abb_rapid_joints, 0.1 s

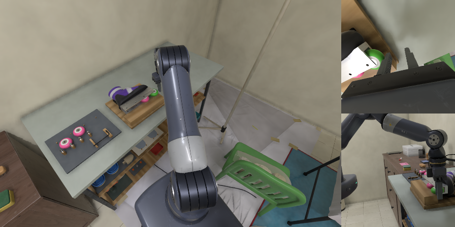R joints 23 65 47 1 69 -24, 622 -224 75, 1 0 -100, 1 -100 0, 36. Torso joints 512. Base. Camera -5 142 720, 52 -36 -78, -55 -83 1
MoveAbsJ [23.4,64.6,47.1,0.9,68.6,-24.1], vmax, fine, tool0;
g_MoveTo 35.6;
Set_torso [511.5];
Set_base [0.0,0.0,0.0];

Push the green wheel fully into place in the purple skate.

MoveAbsJ [23.0,64.6,47.0,0.9,68.4,-23.7], vmax, fine, tool0;
